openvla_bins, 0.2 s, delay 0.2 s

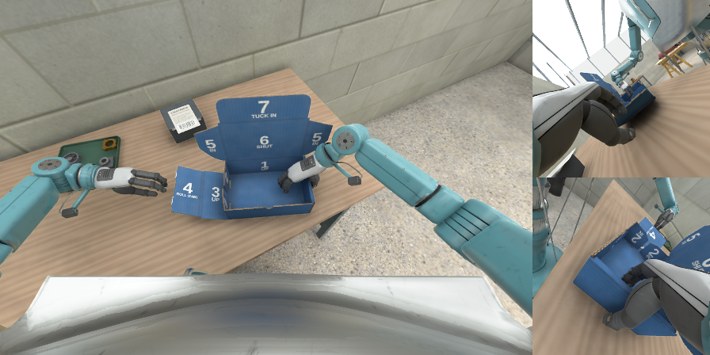R 100 31 648, 4 50 87, -100 10 -1, 60, tips 15 9 124, 21 84 126, 4 85 125. L -303 36 586, 62 35 71, -78 37 50, 33, tips 15 -23 124, 21 -71 125, 4 -72 125. Base. Head 0 60. Camera 595, 0 -50 -87

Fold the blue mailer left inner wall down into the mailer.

128 128 128 128 128 128 173 128 128 128 128 128 128 128 128 128 149 121 120 128 129 128 77 128 133 129 128 126 129 128 127 129 128 128 128 128 128
